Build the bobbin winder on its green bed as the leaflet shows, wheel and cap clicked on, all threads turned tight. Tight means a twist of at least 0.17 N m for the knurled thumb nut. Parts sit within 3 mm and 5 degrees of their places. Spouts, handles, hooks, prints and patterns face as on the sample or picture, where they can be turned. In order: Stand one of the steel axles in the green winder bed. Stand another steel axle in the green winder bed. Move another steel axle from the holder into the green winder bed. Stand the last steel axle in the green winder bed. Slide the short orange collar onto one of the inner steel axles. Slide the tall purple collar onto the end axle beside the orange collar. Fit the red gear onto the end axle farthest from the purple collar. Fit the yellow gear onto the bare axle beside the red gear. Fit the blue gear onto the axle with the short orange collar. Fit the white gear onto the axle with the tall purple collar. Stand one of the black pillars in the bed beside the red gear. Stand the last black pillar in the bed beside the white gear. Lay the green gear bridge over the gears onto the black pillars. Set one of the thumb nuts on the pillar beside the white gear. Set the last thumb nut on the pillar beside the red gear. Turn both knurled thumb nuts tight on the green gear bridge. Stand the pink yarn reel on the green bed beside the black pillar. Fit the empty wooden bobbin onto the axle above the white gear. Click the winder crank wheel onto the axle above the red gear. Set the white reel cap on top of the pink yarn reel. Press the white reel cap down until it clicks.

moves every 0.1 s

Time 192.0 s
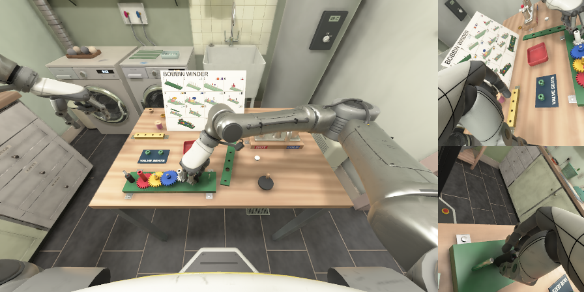C548 R479618319487599507431496427014t516536634i526567635m507566635r488546560e588565333 L396579348500600500414500450046t512493633i517409632m507453581r490457571e348540256 E500548

Rt499493500i500507500m500508500r500499504 L556499501501509500500t503491491i500507493
Rt498490500i500510500m500510500r500499506 L556499501500509500500t503491491i500505495
Rt498488500i500511500m500511500r500499507 L556499501500509499500t501496495i500503497
R501497499t498490500i500509500m500509500r501499506 L556499502500509499500t501498497i500502498
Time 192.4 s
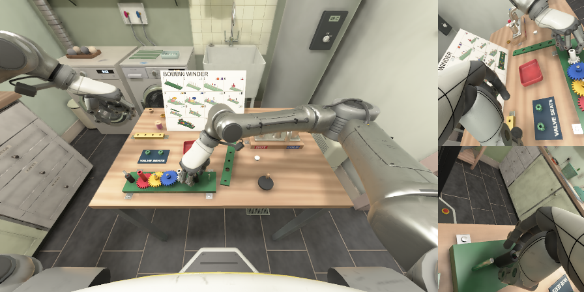C548 R479618319487599507431496427035t514526634i526577635m507576635r489545566e588565333 L419579349499600500408499461030t514482623i517417624m507453581r490457571e351550271 E500548

R500491499500504500500i500504500r501499505 L556500502501509499500t500499499
R501482499499508499500 L556502503501509499500
R502468500499514498500r500499502 L555506505500509499500t499499503i500504499m500500499
R504459502499519498500 L554509507500509500500t500499500i499500500
